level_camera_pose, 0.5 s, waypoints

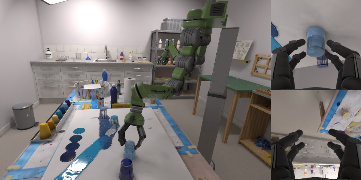R 333 227 1803, -18 91 38, -91 0 -42, 61, tips 18 -39 146, 18 39 147, -18 39 147, -18 -39 147. L -8 453 578, -14 92 -38, 94 0 -35, 50, tips 18 33 146, 18 -33 147, -18 -33 147, -18 33 147. Base. Camera 559, 1 31 95, 100 -3 0
R583557701482591538409500458061t500500500i500500500m500500500r500500500 L498613394486592462594500465050t500500500i500500500m500500500r500500500 B500500500

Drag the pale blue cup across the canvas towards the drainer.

L498617393486591462593500465051t500499500i500499500m500499500r500501500
